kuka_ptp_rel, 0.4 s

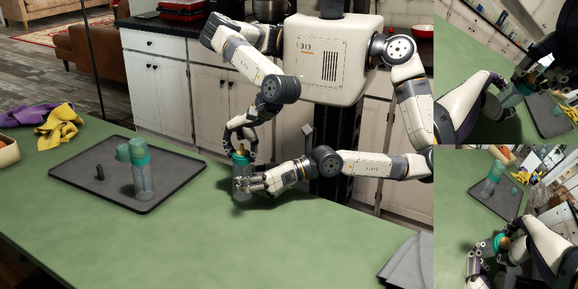R joints 108 -1 -113 69 100 -109 153, 570 -39 135, 0 0 -100, -2 -100 0, 45, tips 15 13 125, 24 74 125, 6 73 125, -10 43 56, -22 42 51. L joints 32 31 -49 105 36 -24 90, 569 -31 69, 8 -96 -26, -100 -8 0, 47, tips 16 -17 124, 24 -78 126, 6 -78 126, -10 -43 56, -22 -41 51. Torso joints 619. Base. Camera 1406 463 686, -73 -50 -47, -55 84 -5

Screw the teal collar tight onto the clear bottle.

R: PTP_REL {A1 0.74, A2 1.04, A3 0.06, A4 3.42, A5 -2.49, A6 1.79, A7 -3.49}
R: GRIP(55.5)
R: SET_thumb({thumb_x -1.4, thumb_y -21.8, thumb_z 2.0})
R: SET_index({index_x 0.8, index_y 16.0, index_z 1.4})
R: SET_middle({middle_x 0.0, middle_y 17.1, middle_z 2.2})
R: SET_ring({ring_x 0.1, ring_y -0.6, ring_z 1.0})
R: SET_little({little_x -0.2, little_y -0.5, little_z 1.0})
L: GRIP(31.5)
